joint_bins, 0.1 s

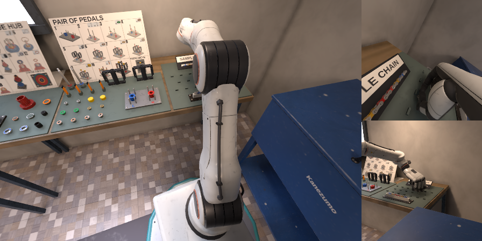R joints 14 27 80 -66 83 74, 657 -309 -3, 5 -4 -100, -12 -99 3, 0, tips 24 59 153, 27 72 155, 10 64 89, -15 61 80, -31 59 72. Torso joints 251. Base. Camera 12 110 510, 59 -21 -78, -36 -93 -1

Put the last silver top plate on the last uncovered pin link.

129 128 127 128 127 127 0 128 128 128 128 128 128 128 128 128 128 128 128 128 128 128 128 128 128 128
